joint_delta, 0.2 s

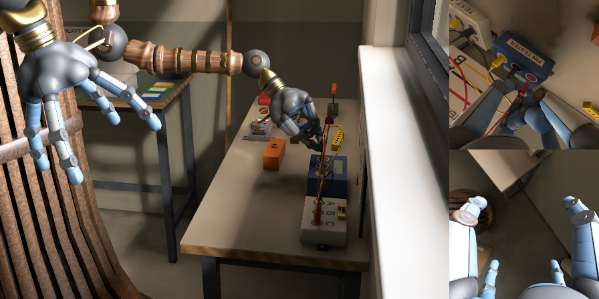R joints -15 -10 21 137 18 -111 65, 479 -226 1179, 27 21 -94, 49 -87 -5, 195, tips 0 -110 179, 109 0 179, 0 109 179, -109 0 179. L joints 33 -9 -1 95 30 -49 -43, 608 434 955, 71 -1 -70, -70 -3 -71, 0, tips 0 -27 137, 14 1 179, 0 24 94, -14 1 180. Torso joints 698. Camera 1108 -756 1507, -52 75 -40, 83 55 -4

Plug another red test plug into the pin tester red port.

Rm500500500r500500500 L500500500498499501501500t500493484i487500493m500499512r513499493
